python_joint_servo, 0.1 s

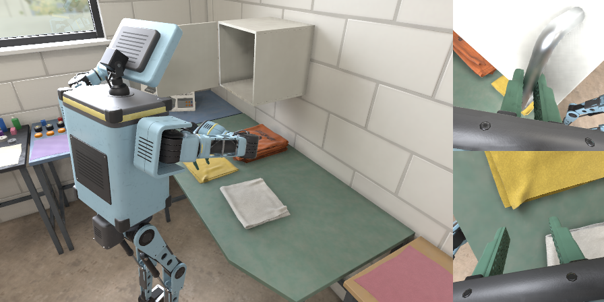R joints 81 24 -97 119 -124 93 30, 346 -69 120, 23 -9 -97, 89 -37 25, 50. L joints 95 71 -68 85 -38 76 -61, 478 336 458, 20 -87 -45, -97 -22 0, 14. Torso joints 512. Base. Camera -531 -928 950, 67 53 -52, 62 -79 -1
right.servo_j([1.414, 0.411, -1.686, 2.077, -2.158, 1.625, 0.520])
right.gripper.move(0.050)
left.servo_j([1.663, 1.234, -1.188, 1.486, -0.655, 1.326, -1.064])
left.gripper.move(0.014)
torso.move(0.512)
base.move(0.000, 0.000, 0.000)

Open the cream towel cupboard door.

right.servo_j([1.414, 0.412, -1.686, 2.075, -2.157, 1.624, 0.517])
left.servo_j([1.666, 1.211, -1.188, 1.439, -0.656, 1.358, -1.076])
left.gripper.move(0.000)
